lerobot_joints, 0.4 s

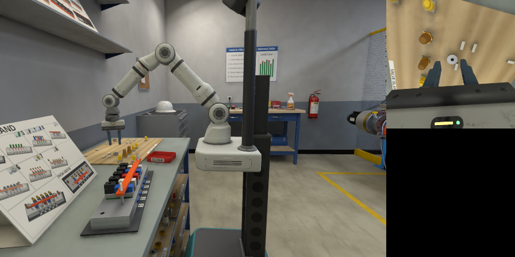R joints -8 36 98 0 46 -101, 612 75 85, 0 0 -100, 95 32 0, 37. Torso joints 527. Base. Camera 89 1102 347, 9 -98 -18, -100 -9 -2
{"j1.pos": -7.7, "j2.pos": 35.9, "j3.pos": 98.0, "j4.pos": 0.1, "j5.pos": 46.3, "j6.pos": -101.2, "grip.pos": 34, "t1.pos": 526.7, "forward.pos": 0.0, "left.pos": 0.0, "turn_left.pos": 0.0}

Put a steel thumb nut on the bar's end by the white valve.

{"j1.pos": -6.9, "j2.pos": 37.5, "j3.pos": 97.4, "j4.pos": -0.3, "j5.pos": 45.3, "j6.pos": -101.9, "grip.pos": 35, "t1.pos": 526.7, "forward.pos": 0.0, "left.pos": 0.0, "turn_left.pos": 0.0}
